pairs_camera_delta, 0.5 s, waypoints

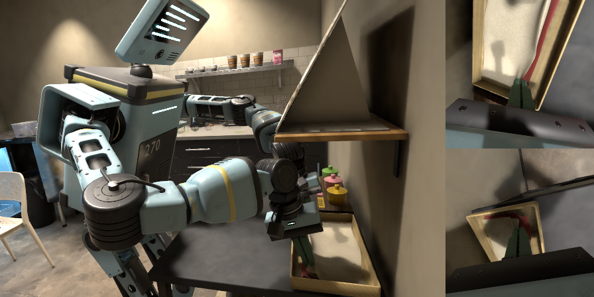R 189 245 593, 38 91 16, -88 31 36, 2. L 253 197 771, 37 92 12, -89 31 35, 2. Base. Camera 438, -9 -97 -24

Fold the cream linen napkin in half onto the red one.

R: position x=-4 y=+6 z=+3 rotation rx=+0.8 ry=-0.8 rz=+2.7 grip=-2 | L: position x=-4 y=+5 z=+3 rotation rx=+0.7 ry=-0.9 rz=+2.4 grip=-2 | base forward=+0 left=+0 turn_left=+0.0
